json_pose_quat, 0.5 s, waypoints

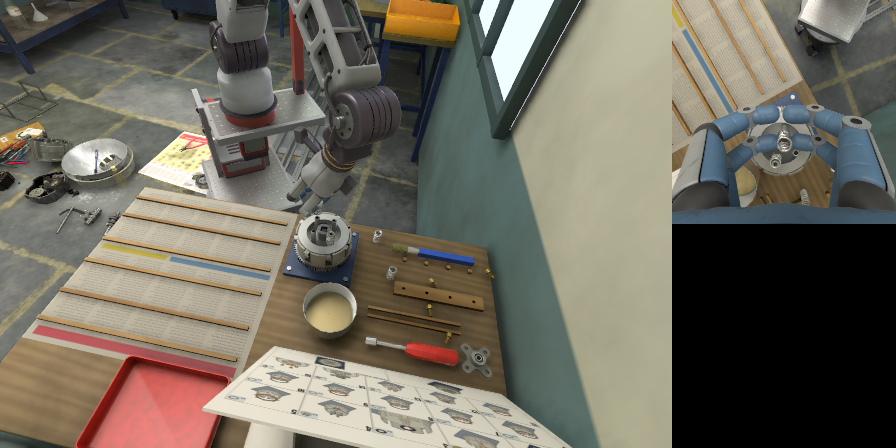R 797 -4 147, -35 -19 -92, -45 89 -1, 2, tips 18 -11 128, 18 7 127, -18 15 130, -18 -15 130. Camera 1223 -175 626, -56 31 -77, 43 90 5
{"arm": {"position": [0.797, -0.004, 0.147], "rotation": [0.195, 0.223, -0.954, 0.053], "gripper": 0.002, "thumb": [0.018, -0.011, 0.128], "index": [0.018, 0.007, 0.127], "middle": [-0.018, 0.015, 0.130], "ring": [-0.018, -0.015, 0.130]}}

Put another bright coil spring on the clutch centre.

{"arm": {"position": [0.795, -0.006, 0.138], "rotation": [0.198, 0.219, -0.954, 0.054], "thumb": [0.018, -0.012, 0.128], "middle": [-0.018, 0.007, 0.126], "ring": [-0.018, -0.007, 0.126]}}
